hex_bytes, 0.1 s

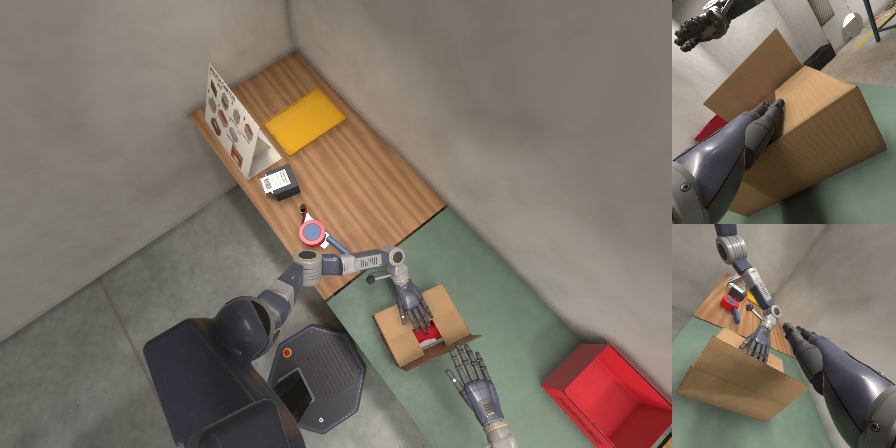R 317 1013 -118, -11 91 40, -24 -42 88, 30, tips 56 104 75, 27 144 97, 4 153 102, -17 145 97, -39 121 87. L 210 1206 91, 15 94 -29, -40 33 86, 30, tips 55 -104 74, 27 -144 97, 4 -154 102, -18 -146 96, -40 -123 85. Base. Camera 1266, -4 94 33, 100 4 0

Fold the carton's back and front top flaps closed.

8227D48CB73B80D7F8B138008008008008008008008008008008008008047E482D800800800800800800B0881480B7FE80080080080080080080080C7FF80180E801800800800
